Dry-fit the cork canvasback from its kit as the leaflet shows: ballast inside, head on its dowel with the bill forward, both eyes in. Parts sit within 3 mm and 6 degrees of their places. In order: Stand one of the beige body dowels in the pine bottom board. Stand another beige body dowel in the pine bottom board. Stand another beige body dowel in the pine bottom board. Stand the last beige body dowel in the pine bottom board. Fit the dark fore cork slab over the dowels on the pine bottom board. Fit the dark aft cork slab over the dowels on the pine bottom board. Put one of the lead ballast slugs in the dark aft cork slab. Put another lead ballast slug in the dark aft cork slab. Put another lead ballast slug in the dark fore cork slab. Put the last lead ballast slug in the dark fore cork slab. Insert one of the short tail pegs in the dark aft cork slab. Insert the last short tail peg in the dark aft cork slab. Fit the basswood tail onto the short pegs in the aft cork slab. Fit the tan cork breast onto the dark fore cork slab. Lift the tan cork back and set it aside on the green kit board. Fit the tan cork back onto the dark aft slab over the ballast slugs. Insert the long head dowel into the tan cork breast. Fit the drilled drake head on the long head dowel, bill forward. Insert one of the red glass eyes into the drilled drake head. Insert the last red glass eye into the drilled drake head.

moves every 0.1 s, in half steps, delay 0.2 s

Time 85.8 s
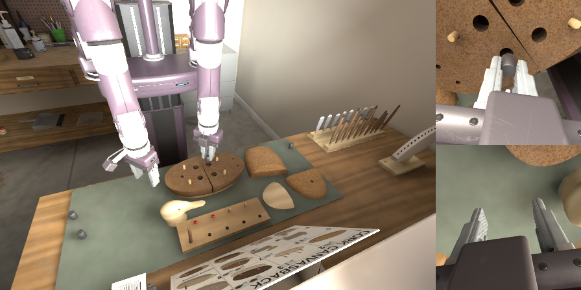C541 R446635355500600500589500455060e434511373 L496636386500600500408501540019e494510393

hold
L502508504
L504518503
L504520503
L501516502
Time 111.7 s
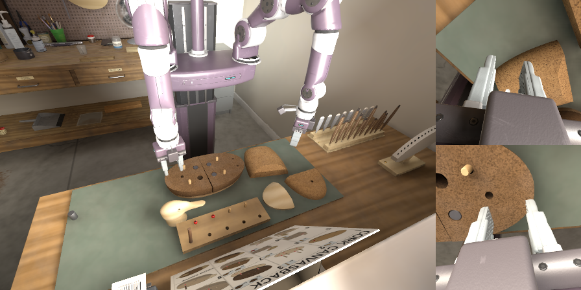C541 R459639368501600500408501461044e456513383 L586634412500600500461500408033e574510427

R395504453499532503500
R395502453498532501500
R396502452498532501500
R396502452499532503500
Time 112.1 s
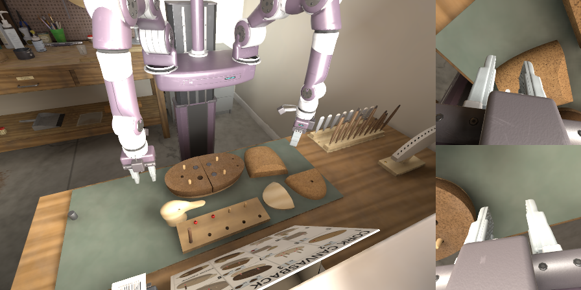C541 R437640357501600500401501484044e438516380 L586634412500600500461500408033e574510427

R395502453501532502500
R395502453501532502500
R396504452499534503500
R397504453499534503500
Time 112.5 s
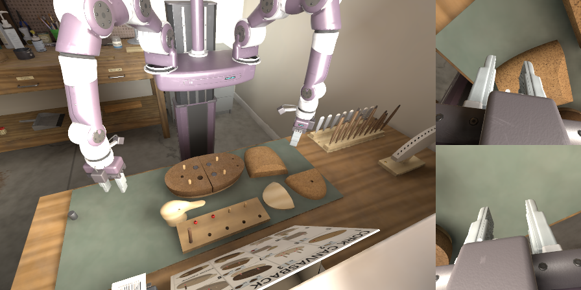C541 R416641347501600501400501507044e424522379 L586634412500600500461500408033e574510427

R400502454499532503500
R404500457498530501500
R421500463498524501500
R441500475499518503500
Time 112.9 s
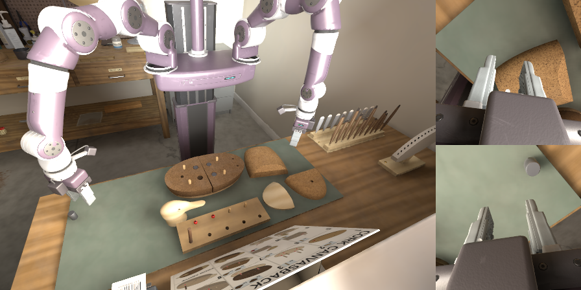C541 R394642337501600501405501531044e413532378 L586634412500600500461500408033e574510427

R468500488497510504500
R489498497
hold
hold
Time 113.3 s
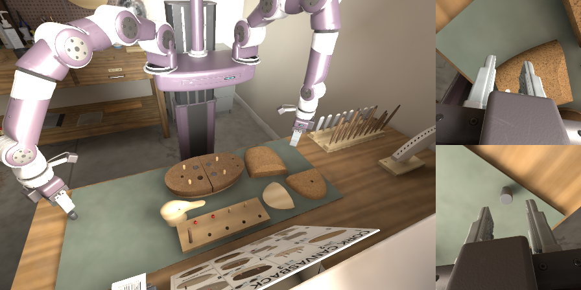C541 R386642333501600500408501538044e409537378 L586634412500600500461500408033e574510427

R501498502500500500500
hold
R503512501
R505538502
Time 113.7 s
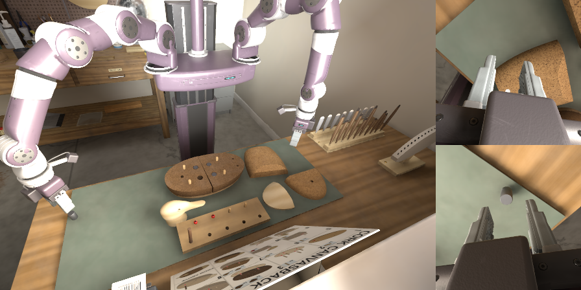C541 R386642333500600500408500538044e409537378 L586634412500600500461500408033e574510427

R508554502
R505550502
R502532504
R500514504
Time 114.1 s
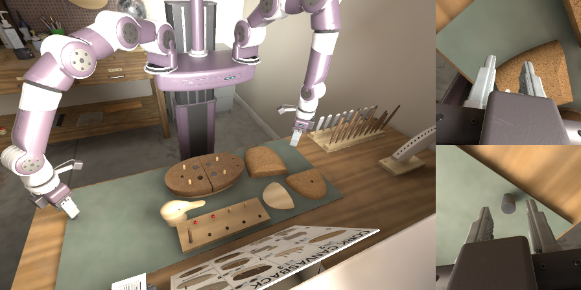C541 R387651333501600501408500538044e409544377 L586634412500600500461500408033e574510427

hold
R501496502
R501496502498500501460
R501496502500500500460
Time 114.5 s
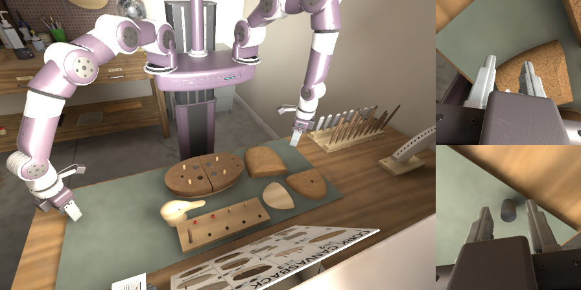C541 R387654333501600500408500538044e409548377 L586634412500600500461500408033e574510427

R501498502500500500460
R501498502500500500481
hold
hold
hold
